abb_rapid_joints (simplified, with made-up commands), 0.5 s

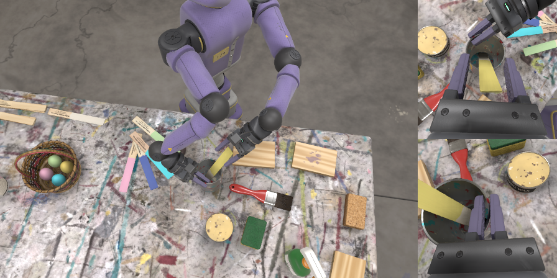R joints 101 2 122 107 133 103 -141, 390 -315 121, 78 36 -50, 42 -91 1, 7. L joints 86 -10 -74 55 -73 56 136, 379 -232 213, -11 -80 -59, -99 14 -1, 44. Torso joints 378. Camera 596 -443 1113, -30 21 -93, 60 80 -1
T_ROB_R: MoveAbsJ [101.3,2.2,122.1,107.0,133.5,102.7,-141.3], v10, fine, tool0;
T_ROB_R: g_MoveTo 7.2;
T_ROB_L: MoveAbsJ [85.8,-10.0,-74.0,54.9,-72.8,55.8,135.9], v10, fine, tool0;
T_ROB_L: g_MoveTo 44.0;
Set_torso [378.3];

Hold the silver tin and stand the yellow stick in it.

T_ROB_R: MoveAbsJ [103.7,1.4,120.2,109.1,132.4,102.8,-139.7], v40, fine, tool0;
T_ROB_R: g_MoveTo 0.0;
T_ROB_L: MoveAbsJ [89.9,4.1,-70.6,69.1,-69.5,61.4,140.5], v200, fine, tool0;
